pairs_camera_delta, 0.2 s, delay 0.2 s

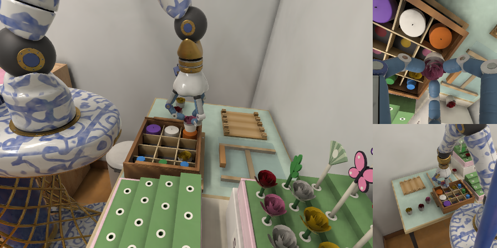R 13 -13 632, 1 83 55, 100 4 -9, 31, tips 0 -25 132, 19 11 132, -21 11 132. Base. Camera 1247, 8 -83 -55

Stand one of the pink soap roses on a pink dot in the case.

position x=-5 y=+21 z=-18 rotation rx=-0.4 ry=-0.1 rz=-0.8 grip=-14 thumb thumb_x=+0 thumb_y=+5 thumb_z=-2 index index_x=-5 index_y=-5 index_z=-4 middle middle_x=+7 middle_y=-4 middle_z=-4 | base forward=+0 left=+0 turn_left=+0.0
